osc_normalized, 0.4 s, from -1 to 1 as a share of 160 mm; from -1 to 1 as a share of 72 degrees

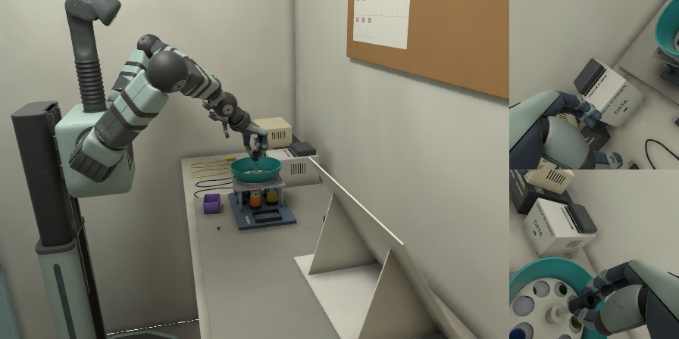R 500 -30 191, 3 5 -100, 92 39 4, 11, tips 13 27 105, 21 52 106, 5 49 105, -9 36 47. L 469 189 196, 1 1 -100, -100 0 -1, 45, tips 12 -10 105, 20 -68 105, 6 -68 105, -9 -34 55. Base. Camera 288 -1310 620, 15 93 -35, 98 -18 -5

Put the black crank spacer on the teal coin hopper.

[0.001, -0.003, -0.019, 0.000, 0.000, 0.000, 1.00, 0.000, 0.000, 0.000, 0.000, 0.000, 0.000, 0.000, 0.000, 0.000, 0.000, 0.000, 0.000, 0.000, 0.000, 0.000, 0.000, 0.000, 0.000, -0.12, 0.000, 0.000, 0.000, 0.000, 0.000, 0.000, 0.000, 0.000, 0.000, 0.000, 0.000, 0.000, 0.000, 0.000, 0.000]
